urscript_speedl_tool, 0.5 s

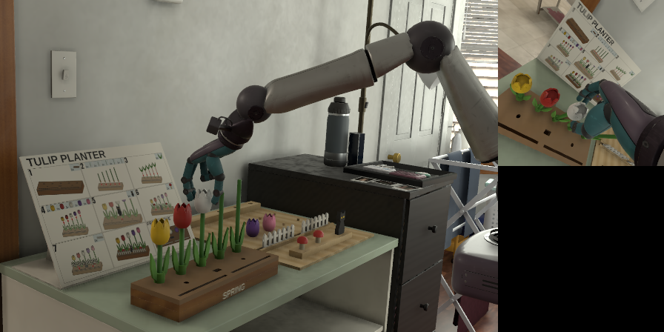R -84 292 1245, 1 100 1, -84 0 55, 44, tips 15 17 124, 24 76 125, 6 75 125, -10 40 60, -22 40 54. Base. Camera 495, 1 17 98, 100 -5 0

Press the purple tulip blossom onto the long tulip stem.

speedl(in_tool([-0.100, 0.023, -0.068, 0.00, 0.00, 0.00]), a=5)
rq_move(133)
set_thumb([0.000, -0.001, 0.002])
set_index([0.000, 0.002, 0.000])
set_middle([0.000, 0.004, 0.002])
set_ring([0.000, -0.003, 0.006])
set_little([0.002, -0.002, 0.004])
set_base([0.000, 0.000, 0.000])
